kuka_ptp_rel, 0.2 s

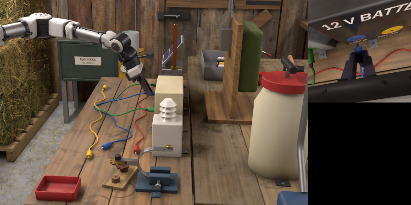R joints -64 93 97 91 -79 -56 -29, 876 176 57, 50 -2 -87, -5 -100 0, 14. Torso joints 679. Camera 917 -1412 605, -1 94 -35, 100 2 1

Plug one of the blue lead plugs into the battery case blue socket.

PTP_REL {A1 0.71, A2 -0.19, A3 -0.12, A4 -1.11, A5 -0.16, A6 -0.08, A7 0.49}
GRIP(0.1)
